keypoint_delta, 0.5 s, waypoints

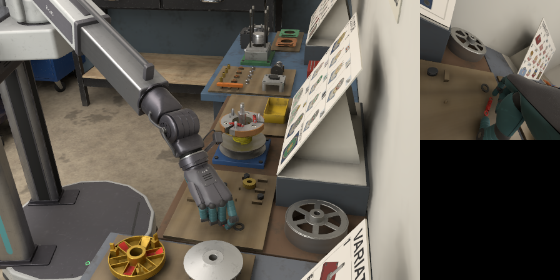R -4 651 768, 3 100 -4, 54 -5 -84, 28, tips 16 15 107, 16 80 107, 6 37 87, -9 32 78, -18 32 70. Base. Camera 660, -2 50 87, 100 4 0

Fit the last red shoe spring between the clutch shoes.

R500501503503500495497500503t501505499i501496498m500500500r500500499l500500501
